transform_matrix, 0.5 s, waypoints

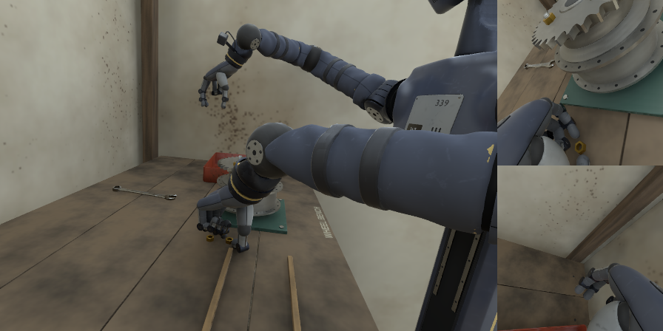R 595 -337 241, 0 0 -100, 80 -60 0, 61, tips 15 9 124, 24 84 125, 6 85 125, -10 40 66, -21 39 59. L 545 102 -4, 0 0 -100, -54 84 0, 12, tips 17 -27 107, 17 -66 108, 7 -44 74, -10 -40 66, -21 -39 59. Base. Camera 572 515 246, -12 -96 -23, -99 11 8
right matrix: 0.602 0.799 0.000 0.595 0.799 -0.602 0.001 -0.337 0.001 -0.001 -1.000 0.241; gripper: 0.061; thumb: 0.015 0.009 0.124; index: 0.024 0.084 0.125; middle: 0.006 0.085 0.125; ring: -0.010 0.040 0.066; little: -0.021 0.039 0.059
left matrix: -0.840 -0.542 0.002 0.545 -0.542 0.840 0.004 0.102 -0.004 0.002 -1.000 -0.004; gripper: 0.012; thumb: 0.017 -0.027 0.107; index: 0.017 -0.066 0.108; middle: 0.007 -0.044 0.074; ring: -0.010 -0.040 0.066; little: -0.021 -0.039 0.059
base: 0.000 0.000 0.000

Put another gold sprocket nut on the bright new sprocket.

right gripper: 0.060; index: 0.023 0.085 0.125; little: -0.021 0.039 0.060
left matrix: -0.840 -0.543 0.001 0.545 -0.543 0.840 0.004 0.102 -0.003 0.003 -1.000 -0.005; gripper: 0.004; thumb: 0.017 -0.033 0.107; index: 0.018 -0.059 0.108; little: -0.022 -0.039 0.059
